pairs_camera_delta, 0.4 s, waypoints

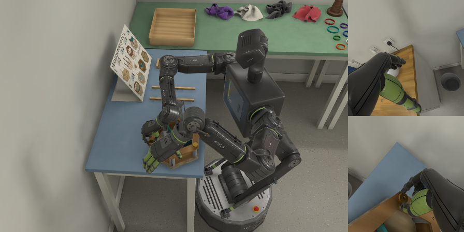R -114 124 1559, 3 67 74, -100 -5 8, 11, tips 11 28 125, 20 61 126, 7 45 69, -10 41 63, -21 40 56. L -36 154 1099, 4 66 75, 97 -22 14, 96, tips 15 12 123, 21 -106 124, 4 -106 125, -13 -107 122, -28 -104 102. Base. Camera 2207, -3 -67 -75

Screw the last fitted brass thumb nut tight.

R: position x=+1 y=+0 z=+0 rotation rx=+0.0 ry=+0.1 rz=+0.0 grip=+5 thumb thumb_x=+5 thumb_y=-4 thumb_z=+0 index index_x=-5 index_y=+5 index_z=+0 middle middle_x=+0 middle_y=+0 middle_z=+0 ring ring_x=+0 ring_y=+0 ring_z=+0 little little_x=+1 little_y=+0 little_z=-1 | L: position x=+0 y=+0 z=+0 | base forward=+0 left=+0 turn_left=+0.0
